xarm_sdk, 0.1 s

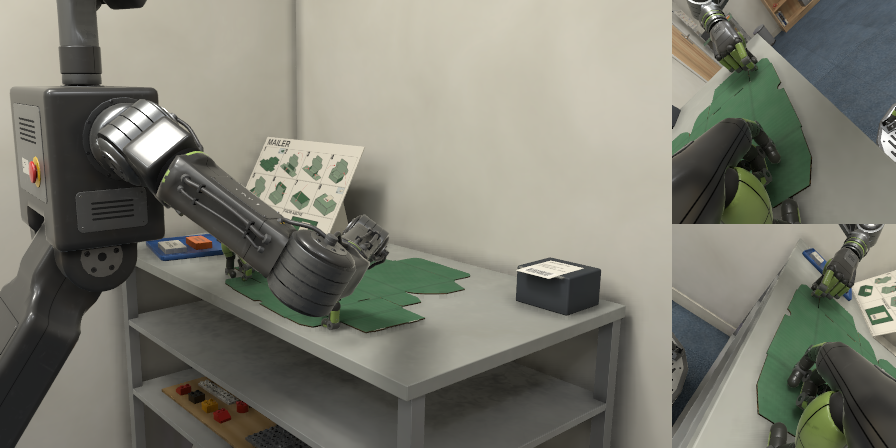R 372 -154 -1, 2 13 -99, 0 99 13, 24, tips 16 20 106, 16 75 108, 6 43 74, -9 40 66, -22 39 59. L 375 171 -1, 1 -12 -99, 0 99 -12, 25, tips 16 -19 106, 16 -74 107, 6 -43 75, -10 -40 66, -22 -39 59. Base. Camera -295 -1203 442, 55 81 -20, 83 -56 0
right.set_servo_cartesian([372.1, -154.3, -1.4, 172.8, 0.9, 179.8])
right.set_gripper_position(215)
right.move_thumb(16.3, 19.6, 105.9)
right.move_index(16.3, 74.5, 107.8)
right.move_middle(6.4, 43.2, 74.5)
right.move_ring(-9.5, 39.8, 66.1)
right.move_little(-21.5, 38.7, 59.3)
left.set_servo_cartesian([375.2, 171.3, -1.5, -173.3, 0.5, -179.8])
left.set_gripper_position(219)
left.move_thumb(16.3, -19.3, 106.0)
left.move_index(16.3, -74.5, 107.3)
left.move_middle(6.3, -43.4, 74.6)
left.move_ring(-9.6, -40.0, 65.7)
left.move_little(-21.6, -39.1, 59.5)
base.move(0.0, 0.0, 0.0)

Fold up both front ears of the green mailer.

right.set_servo_cartesian([371.7, -146.6, -2.3, 172.5, 0.4, 179.8])
right.set_gripper_position(228)
right.move_thumb(16.4, 18.6, 106.7)
right.move_index(16.2, 74.9, 107.0)
right.move_middle(6.4, 43.2, 74.6)
right.move_ring(-9.5, 39.8, 66.2)
right.move_little(-21.4, 38.7, 59.3)
left.set_servo_cartesian([375.2, 163.7, -2.4, -173.0, 0.4, -179.8])
left.set_gripper_position(222)
left.move_thumb(16.4, -19.0, 106.4)
left.move_index(16.1, -74.6, 107.3)
left.move_middle(6.3, -43.4, 74.7)
left.move_ring(-9.6, -40.0, 65.8)
left.move_little(-20.6, -39.3, 59.4)
base.move(0.0, -0.1, 0.0)
